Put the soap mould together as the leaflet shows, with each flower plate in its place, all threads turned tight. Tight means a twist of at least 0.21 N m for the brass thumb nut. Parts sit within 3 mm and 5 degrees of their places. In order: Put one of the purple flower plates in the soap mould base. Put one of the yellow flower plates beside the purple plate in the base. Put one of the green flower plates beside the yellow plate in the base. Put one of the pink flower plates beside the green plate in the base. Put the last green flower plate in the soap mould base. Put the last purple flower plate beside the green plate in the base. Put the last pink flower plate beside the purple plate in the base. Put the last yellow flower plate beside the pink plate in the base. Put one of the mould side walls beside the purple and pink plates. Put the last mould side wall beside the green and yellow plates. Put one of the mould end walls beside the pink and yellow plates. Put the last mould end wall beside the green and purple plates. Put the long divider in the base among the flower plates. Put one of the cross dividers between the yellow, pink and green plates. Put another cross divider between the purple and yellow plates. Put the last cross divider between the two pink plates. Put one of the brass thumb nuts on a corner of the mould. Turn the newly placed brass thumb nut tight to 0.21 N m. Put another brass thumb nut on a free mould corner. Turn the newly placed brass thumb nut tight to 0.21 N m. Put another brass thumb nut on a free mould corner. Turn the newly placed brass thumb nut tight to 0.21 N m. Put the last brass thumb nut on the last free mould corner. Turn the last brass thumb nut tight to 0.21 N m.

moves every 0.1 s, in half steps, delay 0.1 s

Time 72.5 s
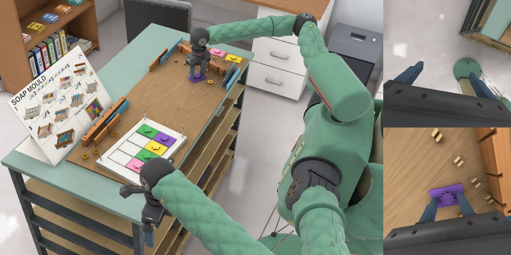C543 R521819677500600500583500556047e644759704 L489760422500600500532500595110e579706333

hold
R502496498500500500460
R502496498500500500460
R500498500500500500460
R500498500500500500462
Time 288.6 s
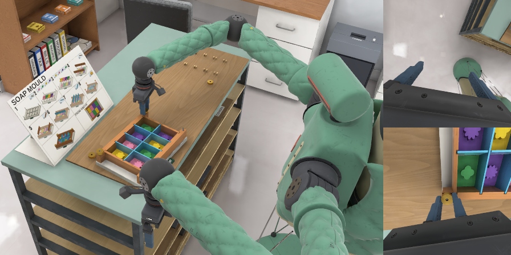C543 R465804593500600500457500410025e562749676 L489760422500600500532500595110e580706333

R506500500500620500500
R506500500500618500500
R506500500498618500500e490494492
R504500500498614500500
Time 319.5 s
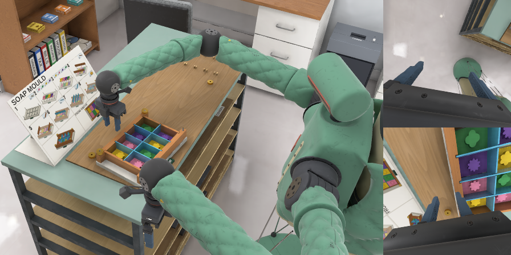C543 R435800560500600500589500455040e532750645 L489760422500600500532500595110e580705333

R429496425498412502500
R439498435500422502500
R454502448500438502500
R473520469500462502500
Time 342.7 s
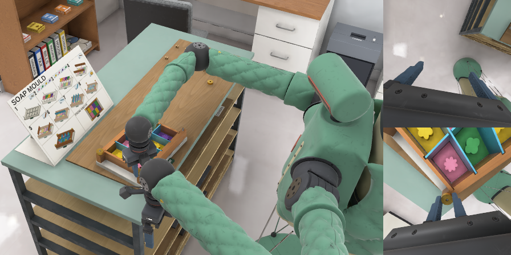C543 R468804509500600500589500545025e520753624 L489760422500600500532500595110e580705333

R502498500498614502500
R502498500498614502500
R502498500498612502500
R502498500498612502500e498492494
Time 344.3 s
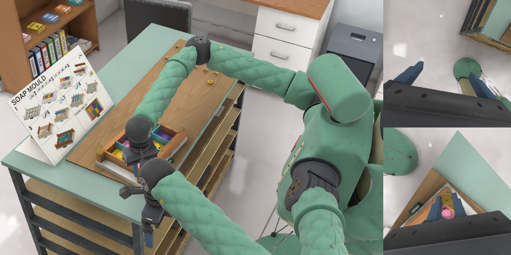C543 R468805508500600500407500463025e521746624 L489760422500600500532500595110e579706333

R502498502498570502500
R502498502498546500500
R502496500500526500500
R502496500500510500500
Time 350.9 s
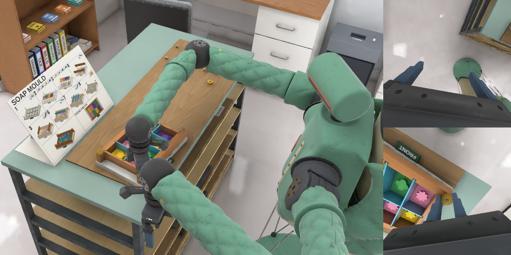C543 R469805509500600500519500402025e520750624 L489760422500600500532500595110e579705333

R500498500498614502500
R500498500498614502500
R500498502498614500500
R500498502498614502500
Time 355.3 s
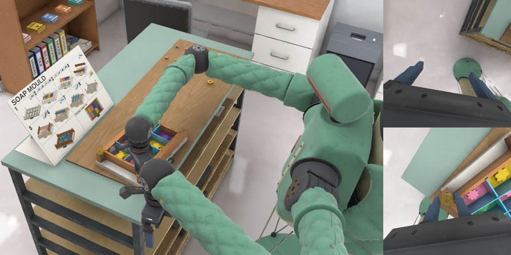C543 R468805508500600499443500582035e520756624 L489760422500600500532500595110e580706333

R502496500500452500493
R502496500500474500493
hold
R502496500500498500500
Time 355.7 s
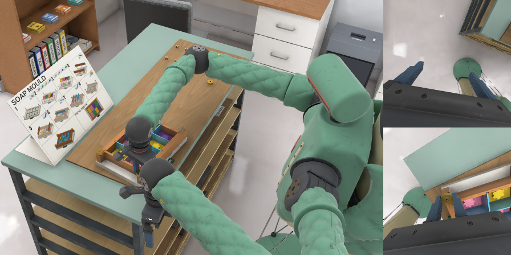C543 R468805508499600500421500561026e520757624 L489760422500600500532500595110e580706333

R502496500500500500493
hold
R502496502500528500500
R502496502498572500500
R502496502498602500500
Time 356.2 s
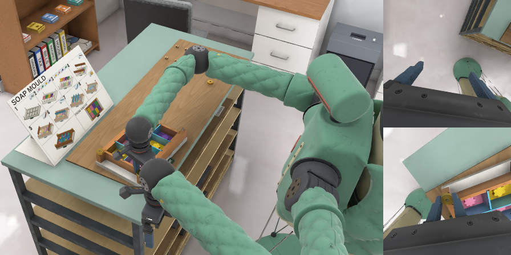C543 R468805508499600500429500571025e520757624 L489760422500600500532500595110e580706333

R502498500498614500500
R502498500498614500500e496494492
R502498500498614500500
R502498500498614500500
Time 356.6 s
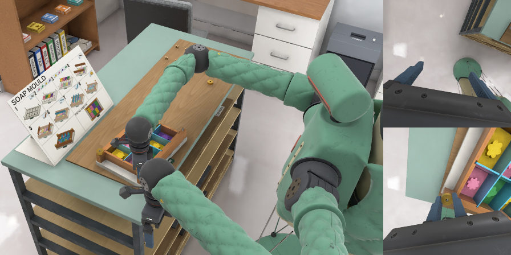C543 R468805509499600500501500600025e520756624 L489760422500600500532500595110e580705333

R502498500498616500500
R502498500498612502500
R502498500498612502500
R502498500498612502500
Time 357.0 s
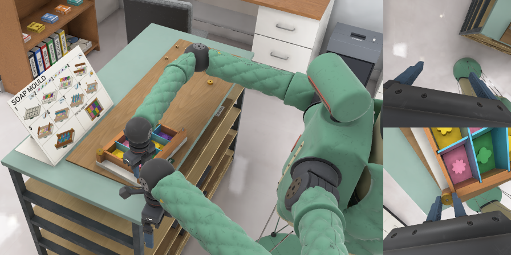C543 R468805509500600501574500568025e520754624 L489760422500600500532500595110e579705333

R502498500498614502500
R502498500496614502500
R502498500498614502500
R502498500498614502500e498492494
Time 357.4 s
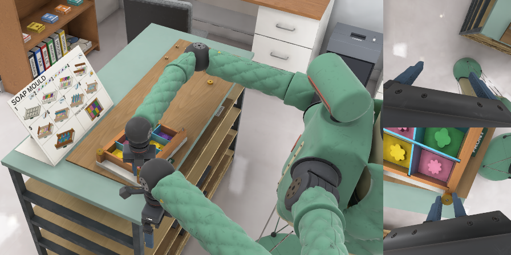C543 R468805509500600500600500494025e520753624 L489760422500600500532500595110e579705333

R502498500498614502500
R502498500498614502500
R502498500498614500500
R502498500498614500500
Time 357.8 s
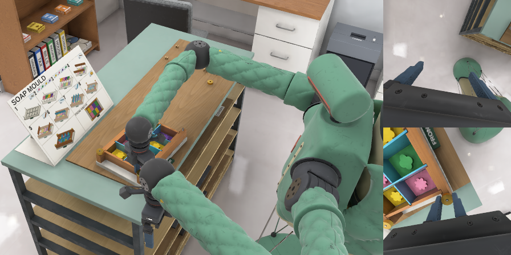C543 R468805509500600500564500423025e520751624 L489760422500600500532500595110e580706333

R502498500498614500500
R502498500500616500500
R504496502500468500500
R504496500
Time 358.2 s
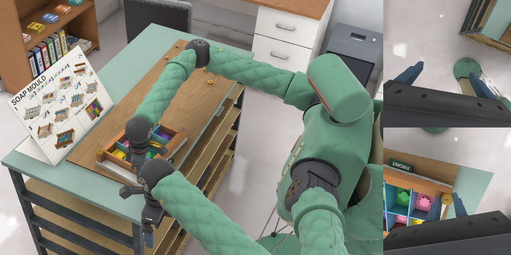C543 R468805508500600500495500400028e520749624 L489760422500600500532500595110e580706333

hold
hold
hold
R502496500500500500510
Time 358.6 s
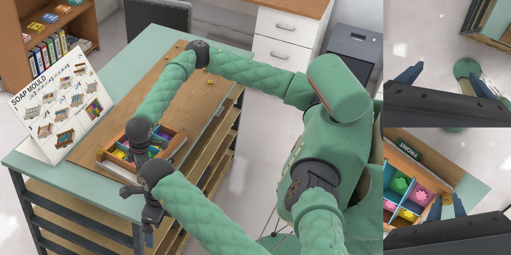C543 R468805509500600500533500406025e520751624 L489760422500600500532500595110e580706333

hold
hold
hold
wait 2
R502488502
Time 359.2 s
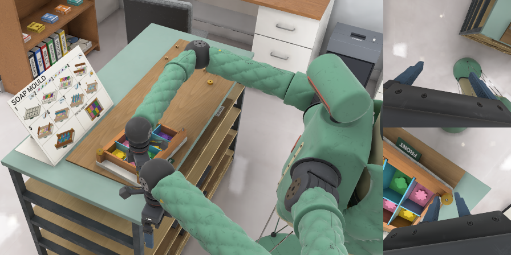C543 R468805508500600500533500406035e520751624 L489760422500600500532500595110e580706333

R504476502
R504470502
R506472506500498500505
R513482527500494500500
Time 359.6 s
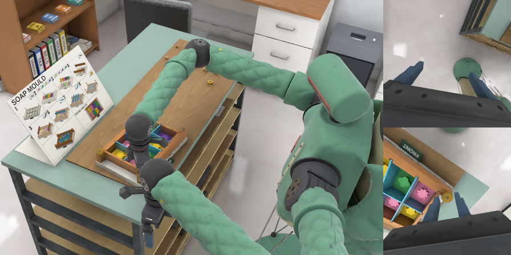C543 R469802509500600500533500406035e520749624 L489760422500600500532500595110e580706333

R524492553500488500500
R538498588500480500500
R549498610500474500500
R556498627500470500500
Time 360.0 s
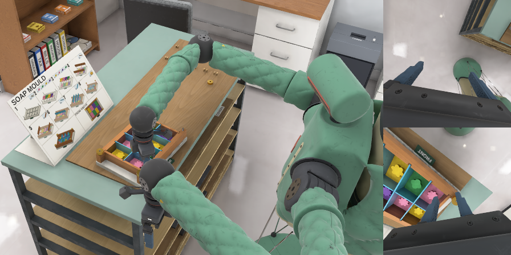C543 R473800518500600500541500409040e525748634 L489760422500600500532500595110e580706333

R558498627500470500500e575508608
R556498625500470500500
R554496623500470500500
R556498627500468498500
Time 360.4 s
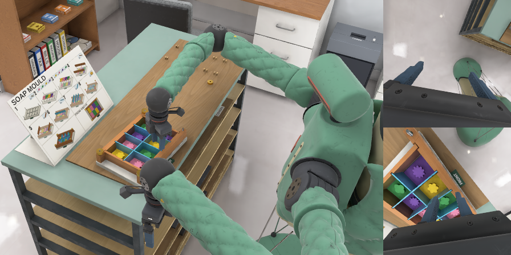C543 R484800544499600499559500419040e541750657 L490760422500600500532500595110e580706333

R556498627502470498500
R556498627502470500500e600512583
R554498627500470500500e608506579
R556498629500470500500
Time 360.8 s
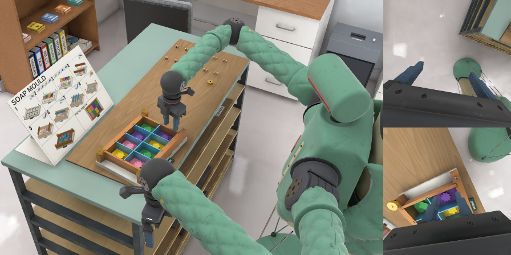C543 R495800570499600500575500434040e562753677 L489760422500600500532500595110e580706333

R556498627500470498500
R556498627502470498500
R556498627502470500500e622514554
R556498629500470500500e628508548
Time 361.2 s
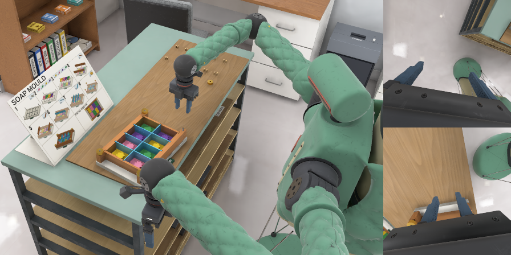C543 R506800596500600499588500452040e588755692 L490760422500600500532500595110e580706333

R556498629500468500500e628506540
R556498629502468500500
R556498627502470500500
R554498627500470500500
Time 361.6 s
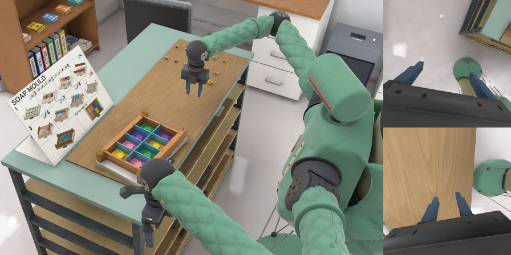C543 R517800623499600500596501473040e616757701 L490760422500600500532500595110e580707333

R554500627500470500500
R556500625502470498500e610506507
R556498623502470498500e600500501
R547498608502474500500
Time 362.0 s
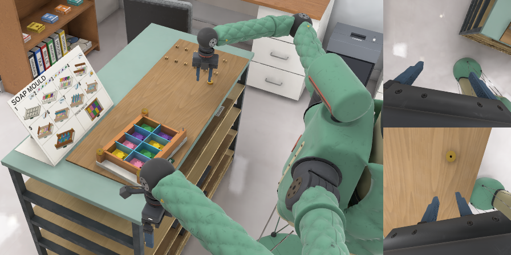C543 R529800649500600499600500494040e642759704 L490760422500600500532500595110e579706333

R538506588500478500500
R524522553500486500500
R511538523
R504538504
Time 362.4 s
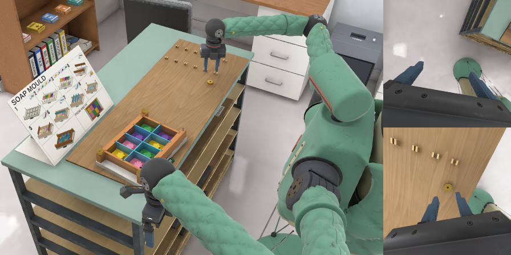C543 R536802667500600499600500510040e657760703 L490760422500600500532500595110e579706333

R502526500
R502512498
hold
hold
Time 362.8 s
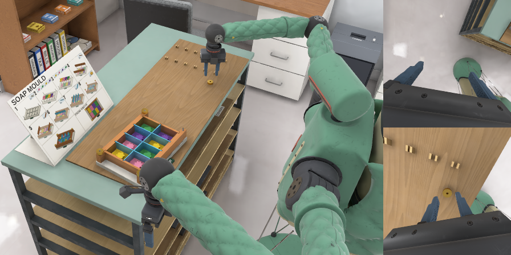C543 R537809668500600499599500510040e658761703 L489760422500600500532500595110e579706333

hold
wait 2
R500498498
hold
R500498498
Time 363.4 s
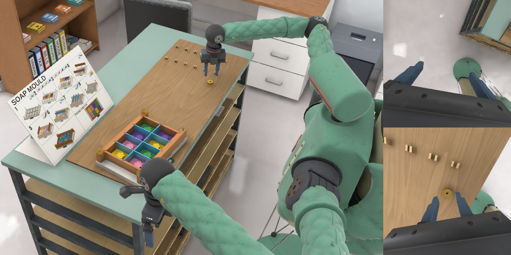C543 R537809668500600500599500510040e658761703 L490760422500600500532500595110e579706333

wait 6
R502500496
R502506494502500500500
R502520494
R502534496
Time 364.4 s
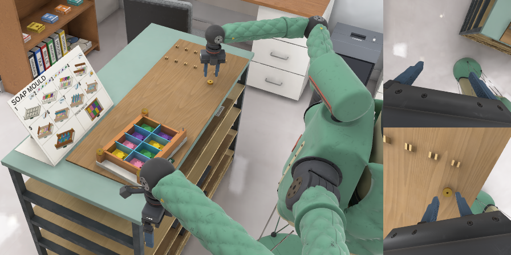C543 R537810667500600500599500510040e657762703 L490760422500600500532500595110e579706333

R502540498
R502538500
R502526500
R502514500
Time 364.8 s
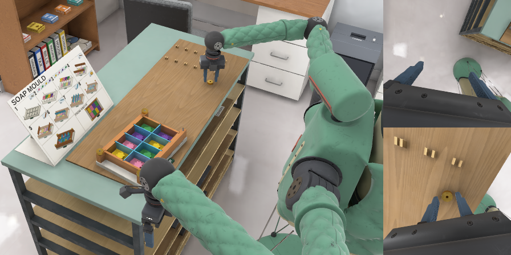C543 R537818667500600500599500510040e657763703 L489760422500600500532500595110e579706333

hold
hold
hold
R500498500500500500460
hold
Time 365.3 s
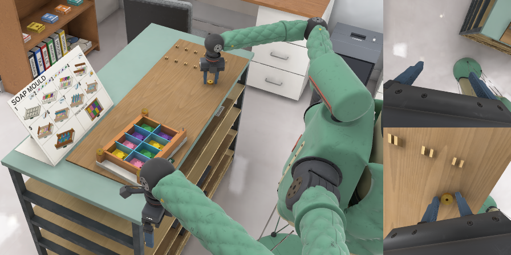C543 R537820667500600500599500510040e658763703 L490760422500600500532500595110e579706333

hold
hold
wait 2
R502490498
R502478498
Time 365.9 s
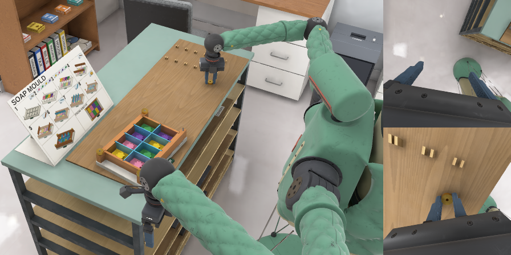C543 R537820667500600500599500510025e657763703 L490760422500600500532500595110e579706333

R502450498
R500426494500496500500
R493414472500484500500e472482501
R485414443500468500500e452478504
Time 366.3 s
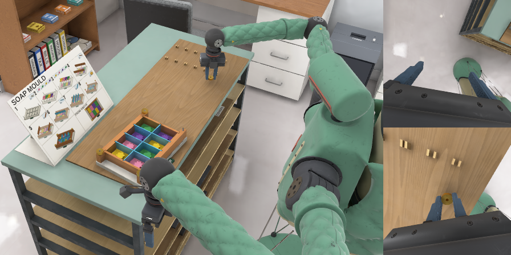C543 R537811667500600500599500511025e657762703 L490760422500600500532500595110e579706333

R472434409500448500500
R463462384500434498500
R460484370500426498500
R460494368500424500500e384490495
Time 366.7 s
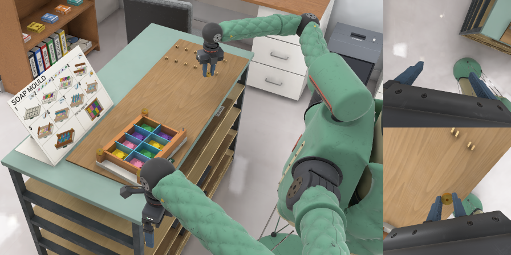C543 R531798650500600501590500543025e644759704 L490760422500600500532500595110e579706333

R462498366500422500500e376490488
R462498370500422500500e373492482
R460498370498424500500e367494474
R460498370498424500500
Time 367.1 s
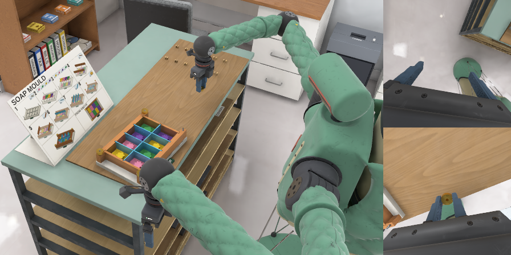C543 R523798623500600501553499584025e619757702 L489760422500600500532500595110e579706333

R462498370500424500500
R462498370500424500500e362498450
R460498368498422500500e361500439
R462496374498426500500e371500436
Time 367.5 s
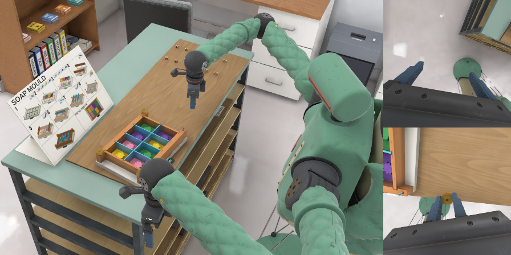C543 R514798595500600501501499600025e591756693 L489760422500600500532500595110e579706333

R467498386498432500500e383498432
R474500413500448502500e412504446
R485498445500466502500e442504461
R495498478500486500500
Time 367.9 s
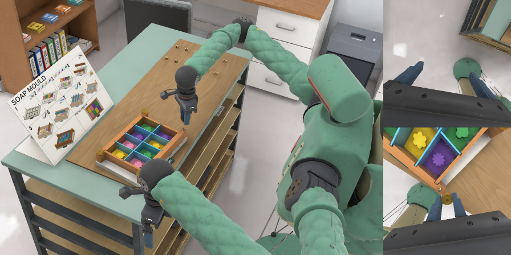C543 R506798572500600501455499589025e568755681 L489760422500600500532500595110e580706333

R502508496498496500500
R502514500
R502510502
hold
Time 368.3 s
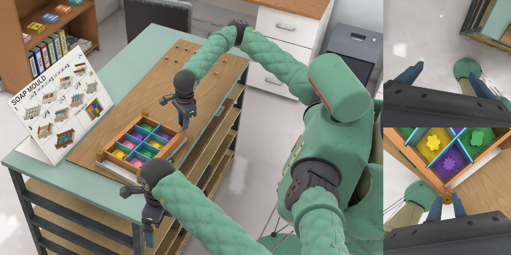C543 R506800568500600500449500586025e565756679 L490760422500600500532500595110e580706333

hold
hold
hold
hold
hold
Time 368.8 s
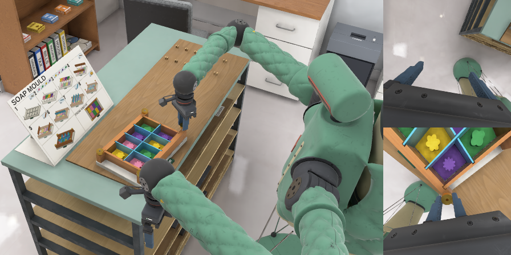C543 R505800568500600500449500586025e565757679 L489760422500600500532500595110e580706333

R504498504
hold
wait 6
R502498498
R504500496
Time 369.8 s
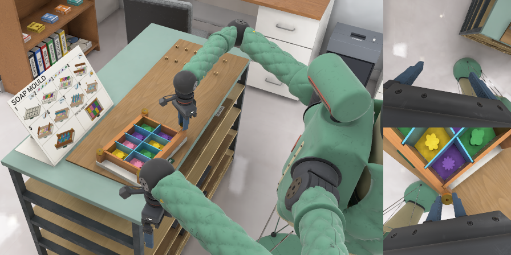C543 R506801569500600500449500586025e565757679 L489760422500600500532500595110e580706333

R504502498
R502502500
R502504502
R502508502
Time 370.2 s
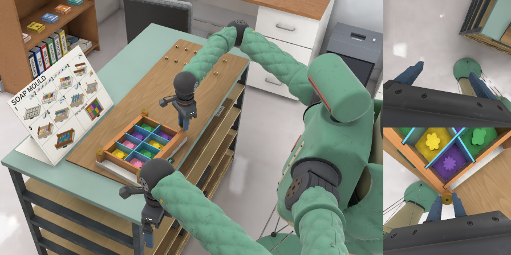C543 R506801568500600500449500586025e565757679 L489760422500600500532500595110e580706333

R504510500
R504510500
R504508500
R504506500
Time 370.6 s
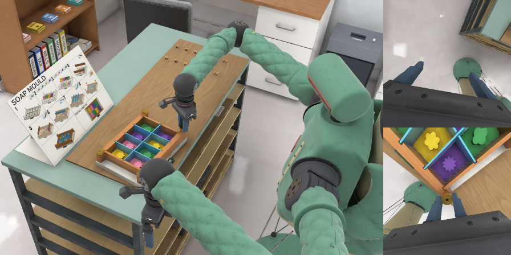C543 R506803568500600500449500586025e565758679 L489760422500600500532500595110e580706333

R502496500
hold
hold
hold
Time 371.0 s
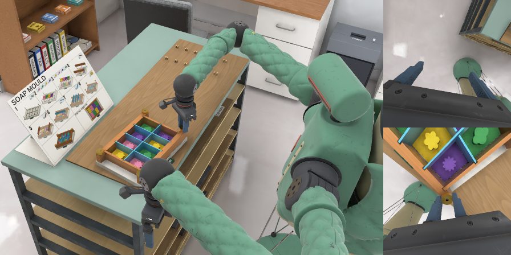C543 R506804568500600500449500586025e565759679 L489760422500600500532500595110e580706333

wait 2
R504498500500546500500
R504498500500592500500
R504498500500614500500e498494500
R504498500500618500500
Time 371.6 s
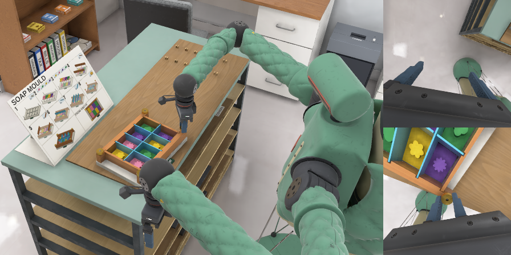C543 R506804568500600500488500599025e565758679 L489760422500600500532500595110e580706333

R504498500500618502500
R504498500500620502500e496494496
R504498500500618500500
R504498500500620500500
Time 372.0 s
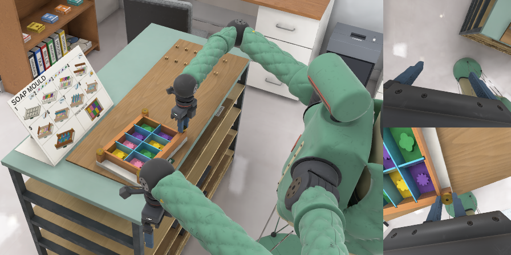C543 R506804568500600501565500576025e565756679 L489760422500600500532500595110e580706333

R504498500500620500500e498492500
R504498500500618502500
R504498500500618502500
R504498500500618502500e496494496
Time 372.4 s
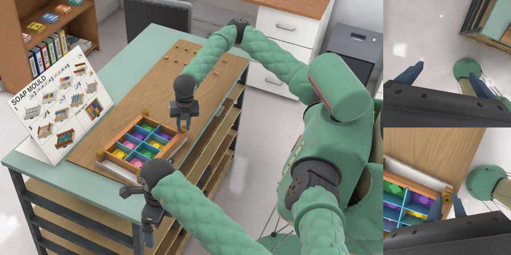C543 R506804568500600501600500501025e565754679 L489760422500600500532500595110e580706333

R502498500500618502500
R502498500500618502500e498494500
R502498500500618502500
R502498500500620502500e496488496
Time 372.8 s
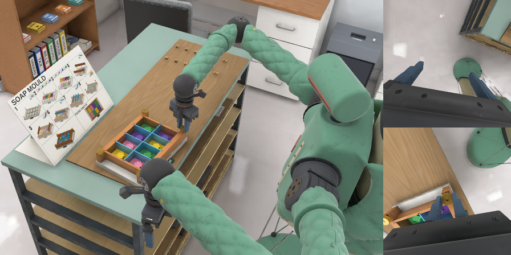C543 R506804568501600501568500427025e565753679 L489760422500600500532500595110e580706333

R502498500500620502500
R502498500500618502500
R502498500500616502500e498492498
R502498500502618502500
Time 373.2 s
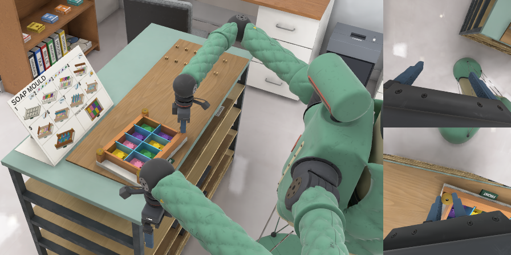C543 R506804568501600500490500401025e565751679 L489760422500600500532500595110e580706333

R502498500502618502500
R502498500500616502500e498490498
R502498500500618502500
R504498502500614502500
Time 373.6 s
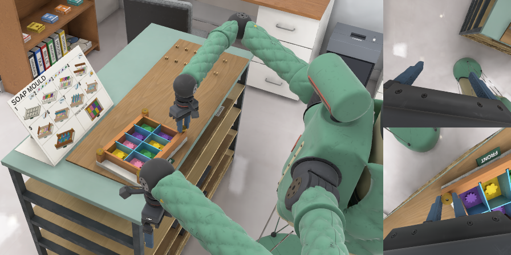C543 R506804568500600500420501441025e566748679 L489760422500600500532500595110e580706333

R502498502500604502500
R502498500500584500510e494490494
R502498500500562500500
R502498500500540502500
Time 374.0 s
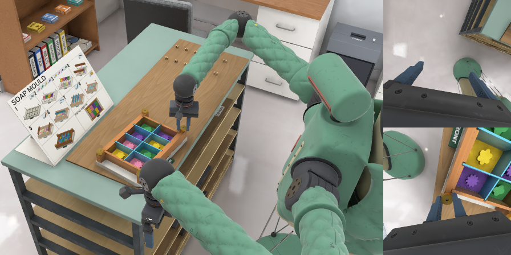C543 R506804568501600501400501505026e566746679 L489760422500600500532500595110e580706333

R502498502500520502500
R504498502500506500500
hold
hold
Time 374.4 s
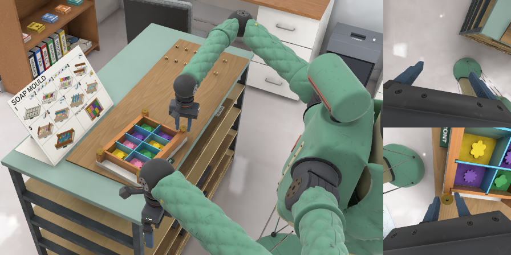C543 R506804568500600501402500518035e566745679 L489760422500600500532500595110e580706333

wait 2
R502496502500454500500
R502496502500410500500
R502498500500388500500e492514496
R502498500500386500500
